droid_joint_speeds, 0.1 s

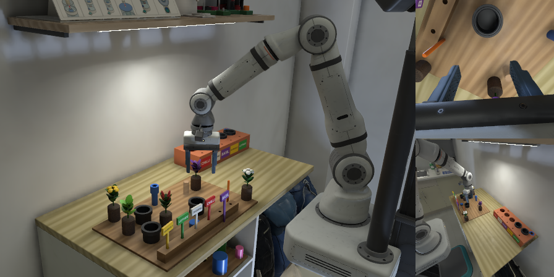R joints -26 16 114 -1 49 80, 467 200 136, 0 -1 -100, 80 60 0, 70. Torso joints 488. Base. Camera -215 1119 665, 55 -76 -35, -80 -59 3

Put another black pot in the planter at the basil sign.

[-0.30, 0.16, 0.08, 0.00, -0.24, 0.30, 0.37, 0.000, 0.000, 0.000, 0.00]
